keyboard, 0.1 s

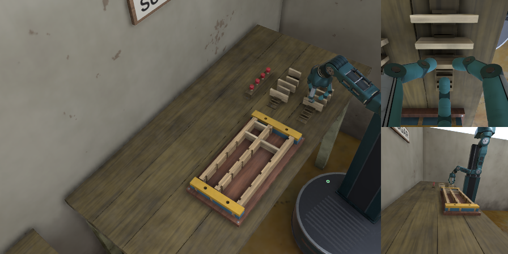R 460 1192 1136, 0 100 0, 35 0 -94, 29, tips 0 -23 152, 20 11 153, -20 11 152. Base. Camera 1260, -6 77 64, 100 7 0

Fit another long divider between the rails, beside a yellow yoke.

> f2
